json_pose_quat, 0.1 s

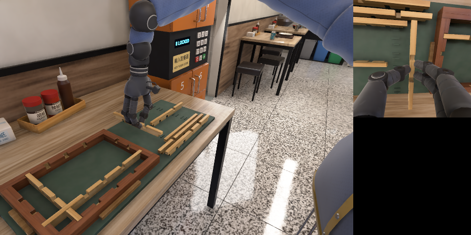R 738 -188 81, 1 8 -100, 17 98 9, 6, tips 0 -15 176, 15 13 178, -15 14 178. Base. Camera 344 367 489, 34 -79 -50, -91 -42 4
{"arm": {"position": [0.738, -0.188, 0.081], "rotation": [0.002, 0.086, 0.995, 0.043], "gripper": 0.006, "thumb": [0.000, -0.015, 0.176], "index": [0.015, 0.013, 0.178], "middle": [-0.015, 0.014, 0.178]}, "base": [0.000, 0.000, 0.000]}

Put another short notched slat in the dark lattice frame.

{"arm": {"position": [0.738, -0.181, 0.100], "rotation": [-0.001, 0.038, 0.998, 0.043], "gripper": 0.000, "thumb": [0.000, 0.012, 0.161], "index": [0.015, -0.008, 0.168], "middle": [-0.015, -0.006, 0.168]}}
